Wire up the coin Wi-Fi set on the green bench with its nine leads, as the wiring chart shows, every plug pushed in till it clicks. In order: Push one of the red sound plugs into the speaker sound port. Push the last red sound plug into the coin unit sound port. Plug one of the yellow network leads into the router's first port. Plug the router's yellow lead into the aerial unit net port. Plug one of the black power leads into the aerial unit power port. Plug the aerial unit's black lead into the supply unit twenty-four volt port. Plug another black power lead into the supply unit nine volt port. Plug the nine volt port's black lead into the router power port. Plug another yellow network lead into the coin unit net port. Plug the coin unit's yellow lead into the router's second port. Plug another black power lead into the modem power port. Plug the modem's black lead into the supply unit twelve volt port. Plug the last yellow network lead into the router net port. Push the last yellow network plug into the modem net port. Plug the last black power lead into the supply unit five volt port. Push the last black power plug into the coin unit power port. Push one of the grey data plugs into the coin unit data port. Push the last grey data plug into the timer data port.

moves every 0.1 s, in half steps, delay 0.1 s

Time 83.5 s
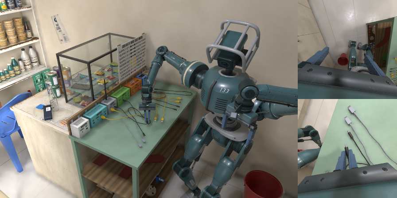C532 R499739561499590457400499502009e528650639 L593661434500600500443500582110e667614426

R464478593500576498500
R466488589500576500500e538438497
R467494585500574500500e530456497
R469496583500574500500e531478505
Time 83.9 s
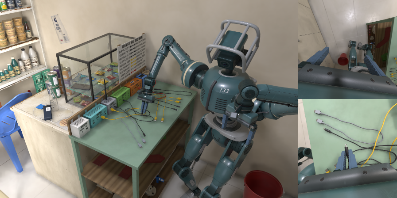C532 R491735583474590465420500560009e539629639 L593661434500600500443500582110e667614426

R469498583502576500500e540502521
R469502585502576500500e542520526
R468502589500576500500e538526525
R470502591500578500500
